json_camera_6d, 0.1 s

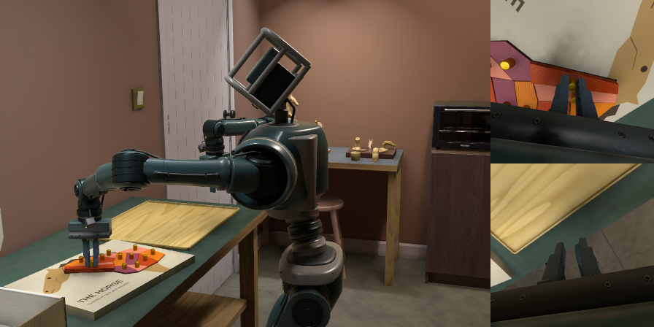R -102 86 1902, 3 98 20, 66 -17 73, 22. L -434 277 1538, 0 99 15, -100 1 -7, 12. Base. Camera 616, -2 -98 -20
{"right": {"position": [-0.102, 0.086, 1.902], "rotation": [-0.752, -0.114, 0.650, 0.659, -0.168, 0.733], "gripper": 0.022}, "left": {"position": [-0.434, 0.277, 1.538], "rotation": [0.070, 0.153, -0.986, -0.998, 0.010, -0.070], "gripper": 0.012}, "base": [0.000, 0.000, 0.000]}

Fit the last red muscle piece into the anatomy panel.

{"right": {"position": [-0.102, 0.086, 1.903], "rotation": [-0.751, -0.114, 0.650, 0.659, -0.168, 0.733], "gripper": 0.022}, "left": {"position": [-0.434, 0.281, 1.537], "rotation": [0.071, 0.197, -0.978, -0.997, 0.032, -0.067], "gripper": 0.000}, "base": [0.000, 0.000, 0.000]}
